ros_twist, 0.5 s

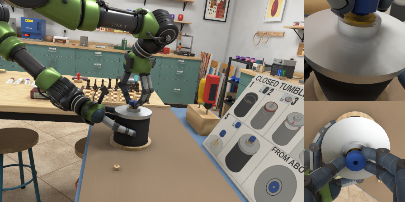R 569 -15 148, 0 0 -100, 66 -75 0, 21, tips 0 -19 144, 12 19 146, -12 20 146. L 561 -16 67, 94 -9 -34, -10 -99 -1, 102, tips 0 60 145, 12 -60 147, -12 -59 147. Camera 385 -754 354, 30 92 -26, 95 -28 11

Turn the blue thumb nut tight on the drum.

right_twist: {linear: {x: 0.004, y: 0.000, z: -0.001}, angular: {x: 0.00, y: 0.00, z: -2.10}}
right_gripper: {position: 0.004}
right_thumb: {thumb_x: 0.000, thumb_y: 0.004, thumb_z: -0.001}
right_index: {index_x: 0.000, index_y: -0.005, index_z: -0.001}
right_middle: {middle_x: 0.000, middle_y: -0.005, middle_z: -0.001}
left_twist: {linear: {x: 0.000, y: 0.000, z: 0.000}, angular: {x: 0.00, y: 0.00, z: 0.00}}
left_gripper: {position: 0.087}
left_thumb: {thumb_x: 0.000, thumb_y: 0.000, thumb_z: 0.000}
left_index: {index_x: 0.000, index_y: 0.000, index_z: 0.000}
left_middle: {middle_x: 0.000, middle_y: 0.000, middle_z: 0.000}
